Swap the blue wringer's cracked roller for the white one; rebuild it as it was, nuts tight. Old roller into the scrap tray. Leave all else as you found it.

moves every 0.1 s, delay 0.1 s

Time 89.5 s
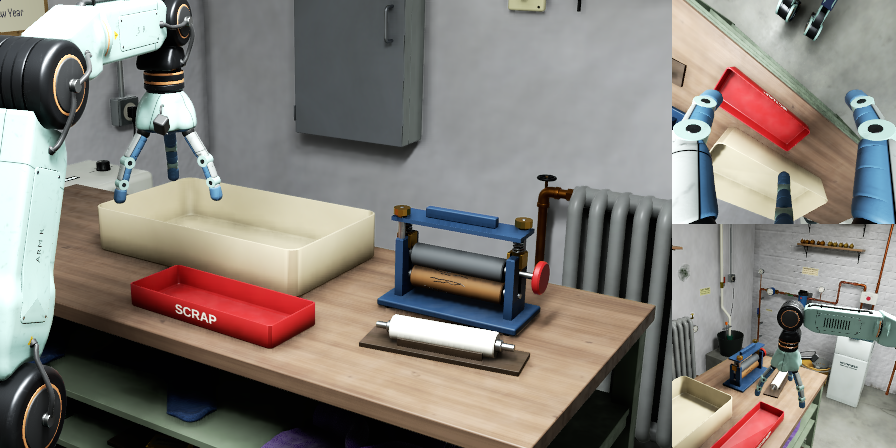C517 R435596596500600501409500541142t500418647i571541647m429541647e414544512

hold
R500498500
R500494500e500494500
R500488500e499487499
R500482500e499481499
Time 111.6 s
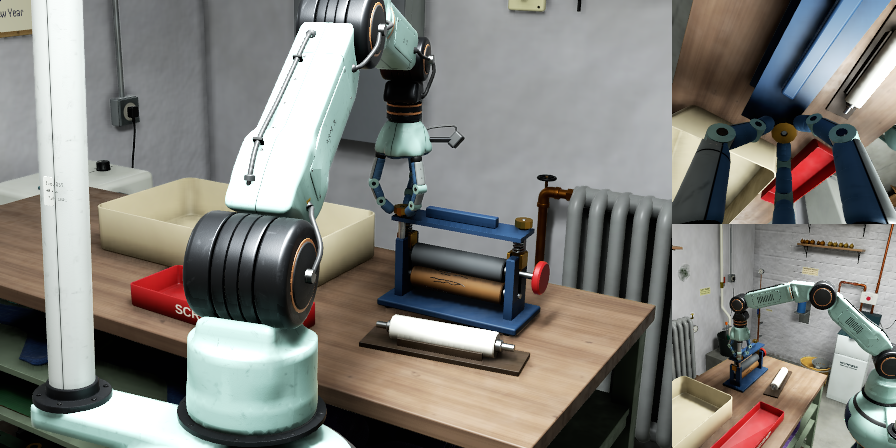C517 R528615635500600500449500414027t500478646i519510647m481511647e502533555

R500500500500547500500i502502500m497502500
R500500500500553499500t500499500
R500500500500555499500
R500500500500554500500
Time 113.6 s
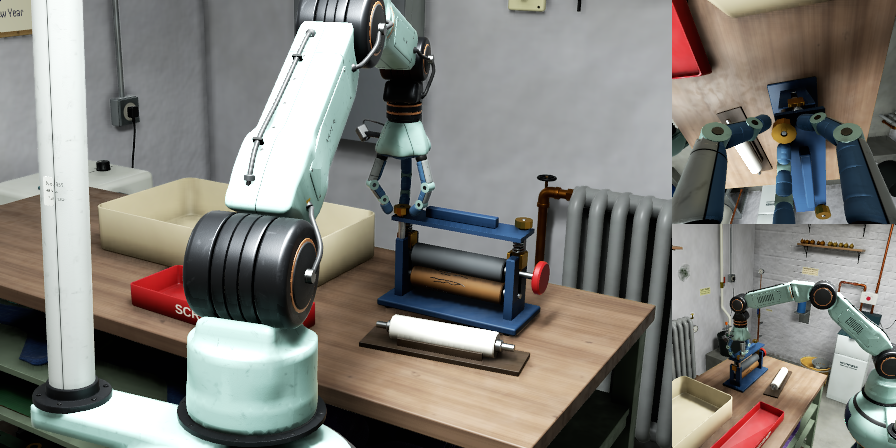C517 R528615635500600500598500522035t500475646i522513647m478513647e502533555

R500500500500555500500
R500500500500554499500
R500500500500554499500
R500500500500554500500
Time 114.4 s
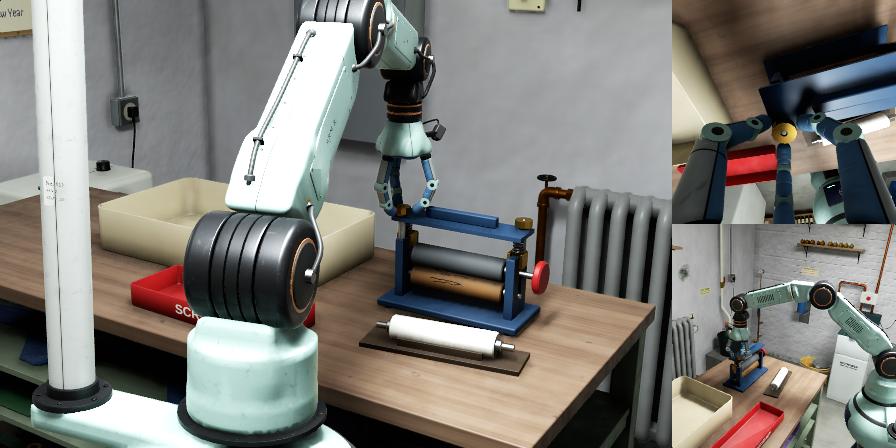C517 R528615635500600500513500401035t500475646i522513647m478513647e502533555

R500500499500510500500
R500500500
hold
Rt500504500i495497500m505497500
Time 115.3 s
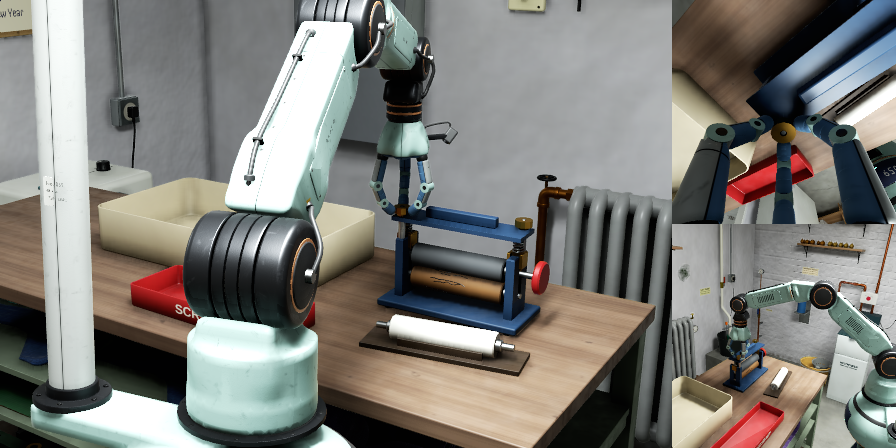C517 R528615635500600500486500401027t500478647i519511647m482510647e502533555

Rt500509495i487492493m512493493
hold
R500500500500499500500t500508497i488493494
R500499500500491500500m511494495
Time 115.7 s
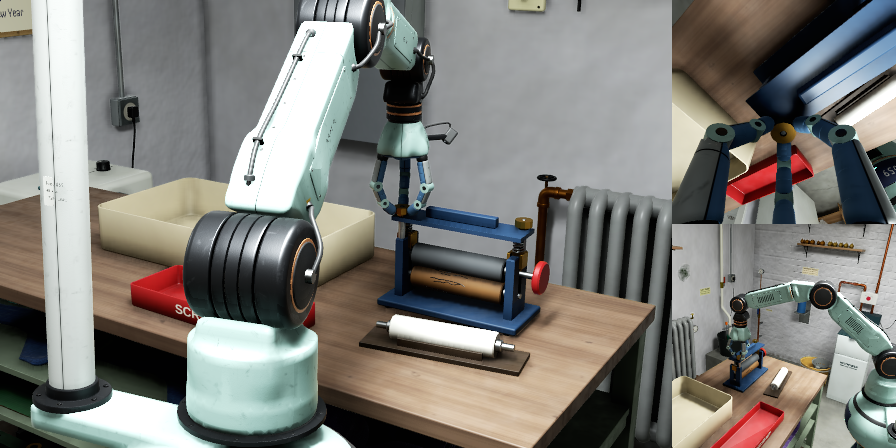C517 R528615635500600500486500401024t500479646i517510646m483510646e502533555

R500499500500481500500
R500499501500466501500
R500499500500453501500
R500500500500447500500i489491494m513495494
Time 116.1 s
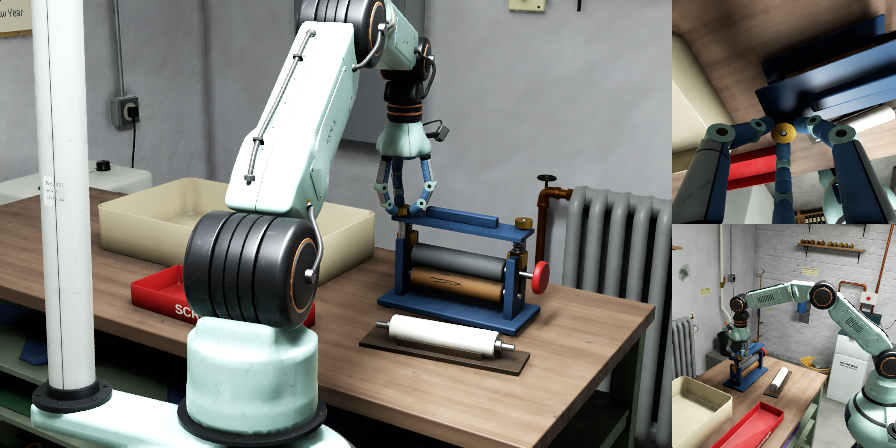C517 R528615635500600500525500403024t500479646i517511646m482509646e502533555

R500499500500445500500t500509496i487490493m514494493
R499499500500445501500t500511495i486489492m516493492
R499500500500446501500i485489491m517493492
R499499500500446500500
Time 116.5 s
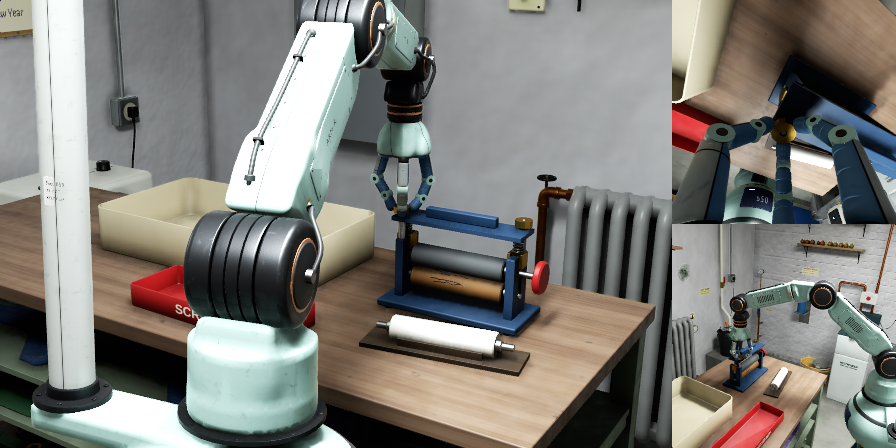C517 R528615635500600500588500452024t500479646i517511646m483509646e502533555

R499499500500446500500
R499499500500445501500
R500499500500445501500
R500499500500446501500
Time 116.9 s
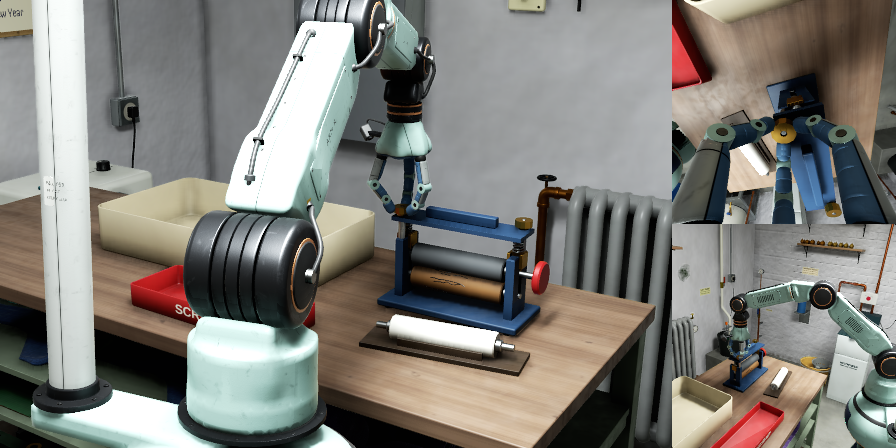C517 R528615635500600500591500542024t500480646i517510646m483509646e502533555

R499499499500446500500
R499499499500446500500
R499499499500446501500
R500499499500446501500
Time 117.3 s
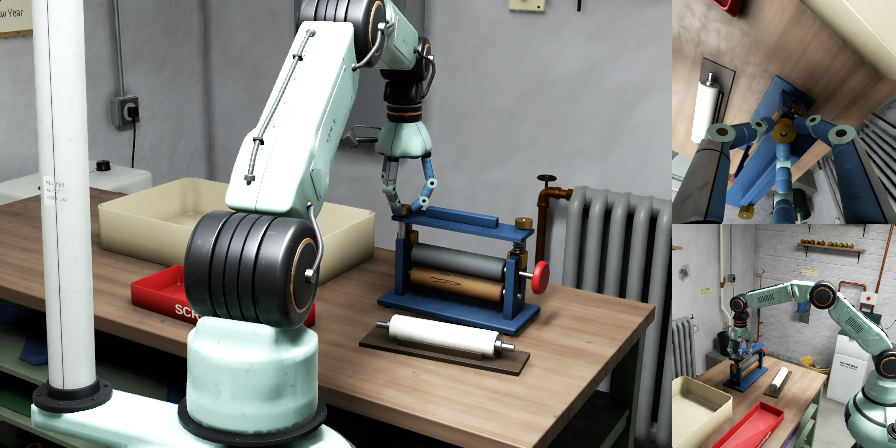C517 R528615635500600500539500592024t500480646i517510646m483509646e502533555

R500499499500446500500
R500499499500445500500i485488491m517493491
R500499499500445500500
R500499499500446500500
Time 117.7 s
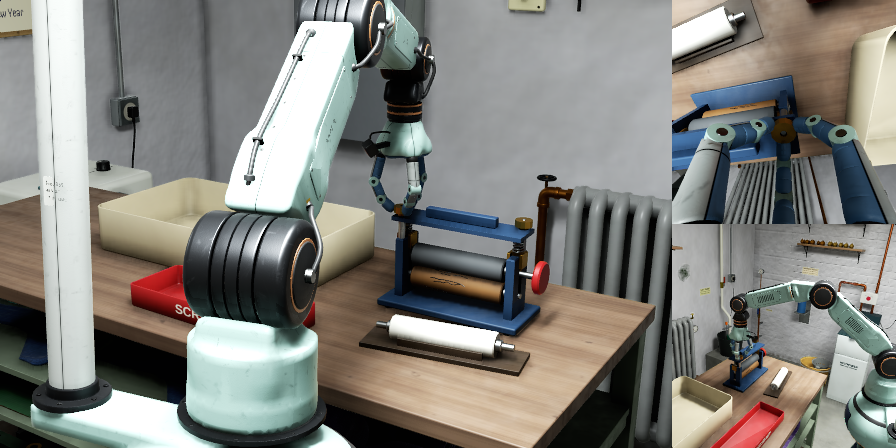C517 R528615635500600500459500591024t500480646i517510646m483509646e502533555

R500499499499446500500
R500499499499445500500
R500499499500445500500
R500498499500447500500
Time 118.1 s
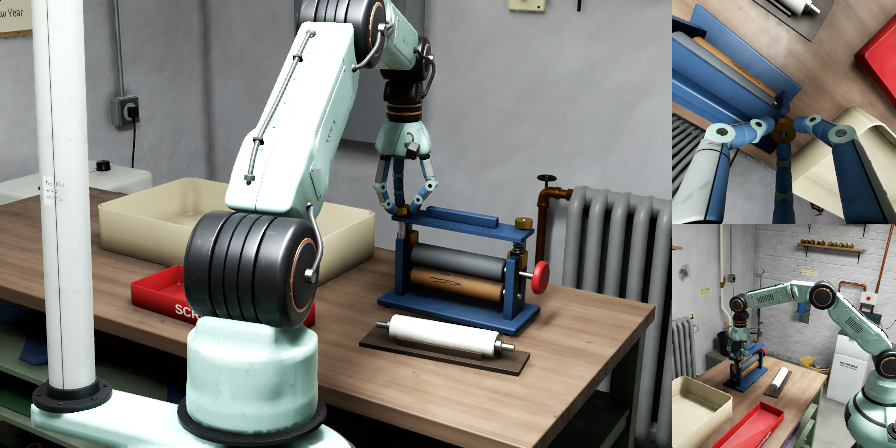C517 R528615635500600500405500532024t500480646i517510646m483509646e502533555

R500498499500446500500
R501498500500446501500
R501497500500446501500
R501497500500445500500
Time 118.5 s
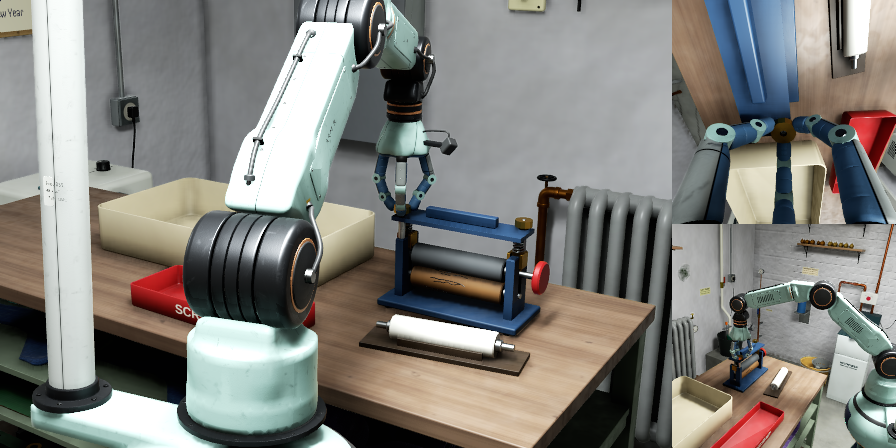C517 R528615635500600499418499443024t500479646i517510646m483510646e502533555

R500497500501449500500
R500497500501468500500
hold
hold
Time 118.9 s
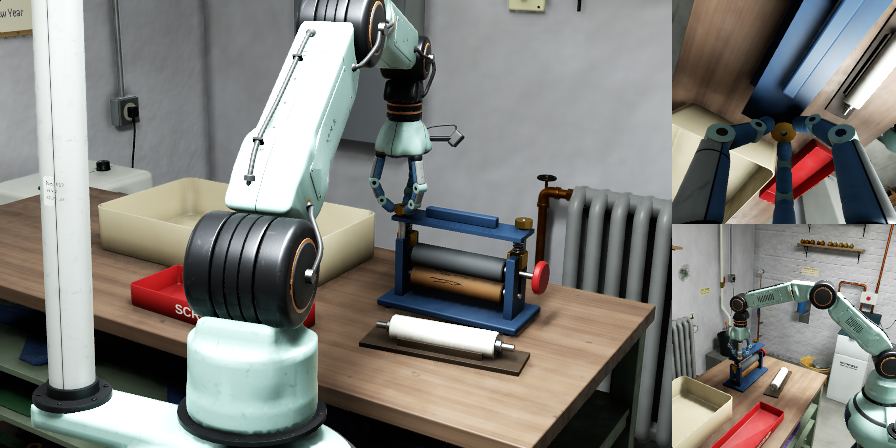C517 R528615635500600500454500411024t500479646i517509646m484510646e502533555

R500498500500500500500
R500500500
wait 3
R500498500t500509496i487492493m513493493
R501497500500502500500t500504499i494496498m506497498
R501498500500508500500t500499500i501500500m499500500
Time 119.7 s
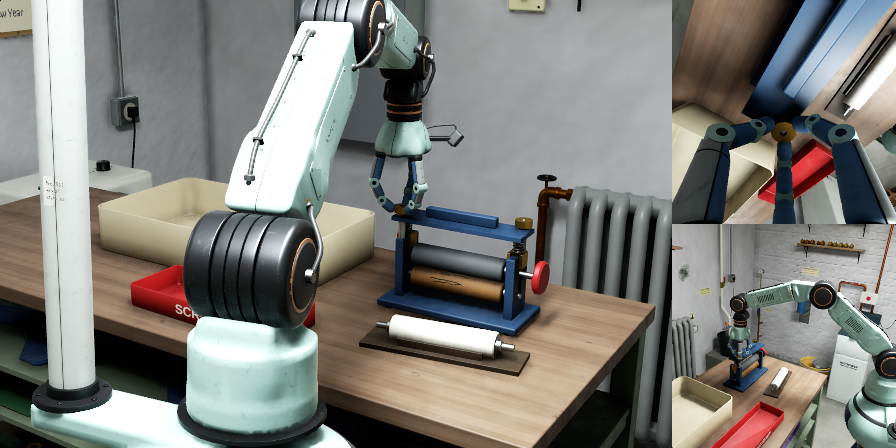C517 R528615635500600500453500412024t500479646i517509646m484510646e502533555

R500498500500517500500t500497500i502501500m498501500
R500499500500533500500t500496499i503502499m497501499
R500500500500547500500
R500501500500552499500t500500499
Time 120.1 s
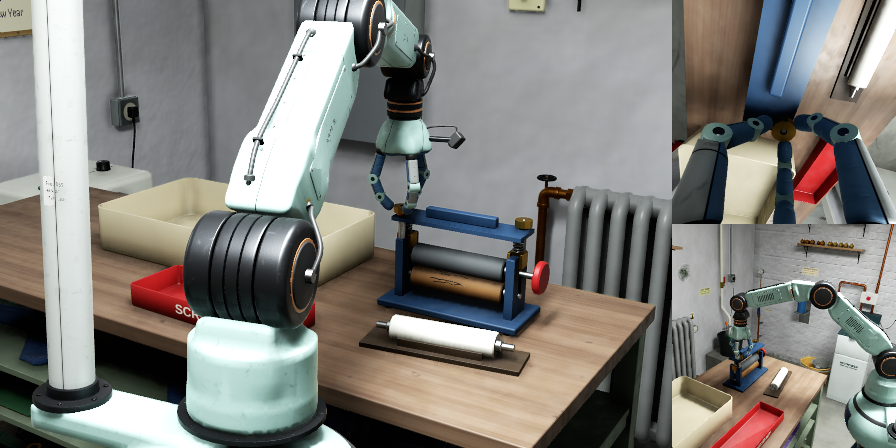C517 R528614635500600500424500435030t500476646i520510646m481512646e502533555

R500500500500554499500t500500501i502501500m498501500
R500500500500554500500
R500500500500555500500t500499501i501501500
R500501500500555500500m498500501
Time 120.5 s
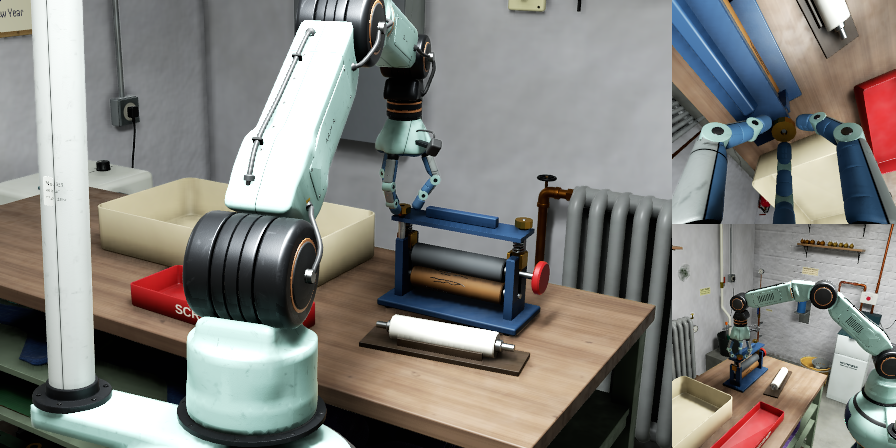C517 R528614635500600500401500512033t500475646i522512646m479513646e502533555

R500501500500554500500
R500500500500554500500
R500500500500554500500
R500500500500554500500
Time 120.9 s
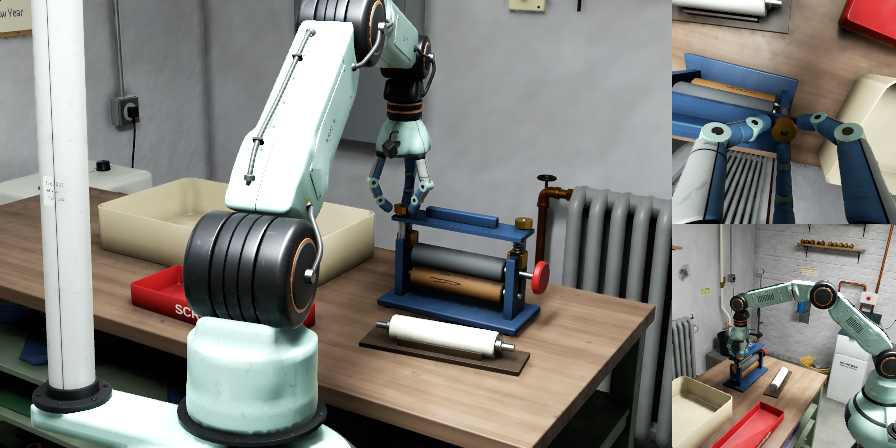C517 R528614635500600500441500581035t500475646i522512646m477513647e502533555

R500500500500555500500
R500500500500555500500
R500500500500554500500
R500500500500554500500
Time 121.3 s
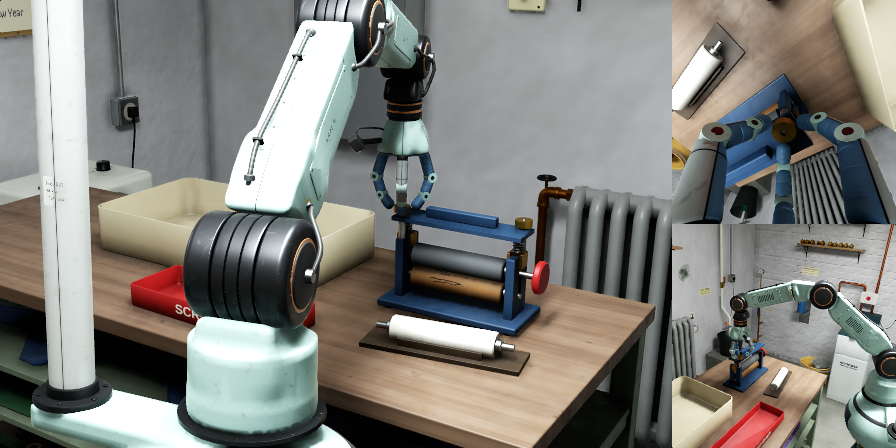C517 R528614635500600500521500598035t500475646i522512646m477513647e502533555

R501500500500555500500
R501501500500555500500
R500501500500554500500
R499500500500554500500
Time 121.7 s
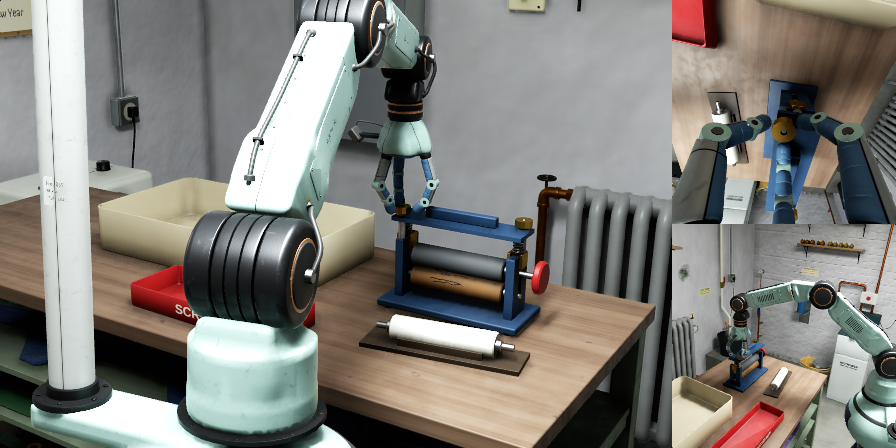C517 R528615635500600500586500551035t500475646i522512646m477512647e502533555

R500500500500555500500
R500500500500554499500
R500500500500554499500
R500500500500555500500
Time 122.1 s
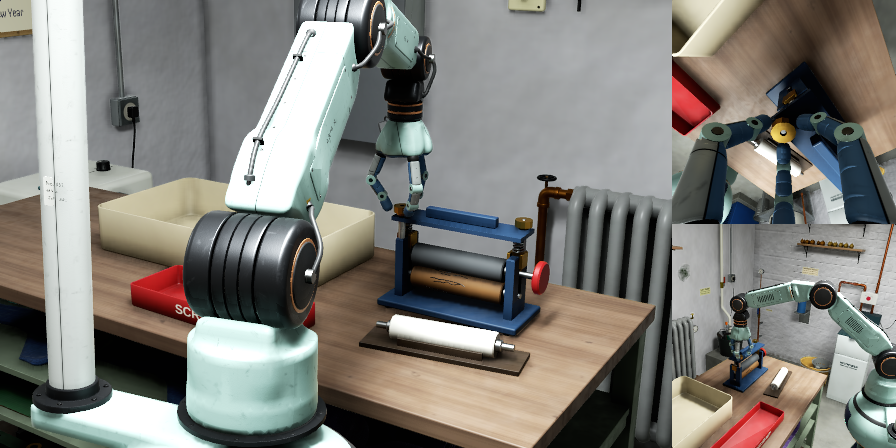C517 R528615635500600500596500471035t500475646i522512646m477512647e502533555

R500500500500555500500
R500500500500554500500
R500500500500554499500
R500500500500554499500
